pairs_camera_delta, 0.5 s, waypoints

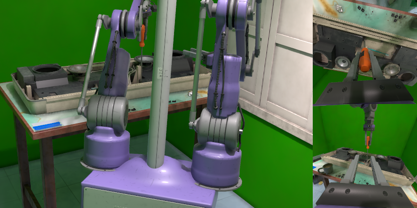R 134 -212 1738, -72 -29 63, 69 -25 68, 35. L -65 -300 1949, -3 89 46, -68 32 -66, 26. Camera 740, 3 -92 -38

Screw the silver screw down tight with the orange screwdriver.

R: position x=-1 y=+0 z=+2 rotation rx=-0.1 ry=-0.1 rz=+0.0 | L: position x=+1 y=+4 z=+4 rotation rx=-1.8 ry=+57.5 rz=+29.1 grip=-26
